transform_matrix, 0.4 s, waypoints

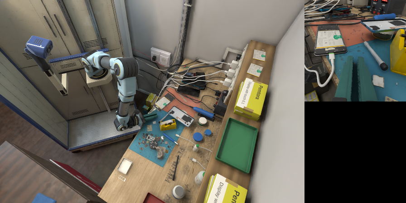R 468 -514 14, 94 16 -31, 16 -99 -1, 8. Camera 317 -1052 970, 14 56 -82, 96 -28 -3
matrix: 0.307 0.165 0.937 0.468 0.046 -0.986 0.158 -0.514 0.951 -0.006 -0.311 0.014; gripper: 0.008

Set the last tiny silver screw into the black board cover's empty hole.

matrix: 0.360 0.165 0.918 0.468 0.056 -0.986 0.155 -0.514 0.931 -0.004 -0.364 0.014; gripper: 0.009
